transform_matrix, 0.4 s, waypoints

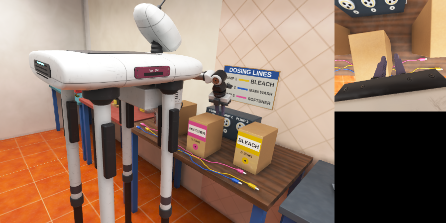R 594 -70 275, 36 8 -93, 17 -99 -1, 22. Base. Camera -403 -700 624, 65 70 -30, 74 -67 5
matrix: 0.916 0.172 0.362 0.594 0.154 -0.985 0.076 -0.070 0.370 -0.014 -0.929 0.275; gripper: 0.022
base: 0.000 0.000 0.000

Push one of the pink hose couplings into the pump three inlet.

matrix: 0.915 0.174 0.363 0.592 0.157 -0.985 0.077 -0.070 0.371 -0.013 -0.928 0.280; gripper: 0.034
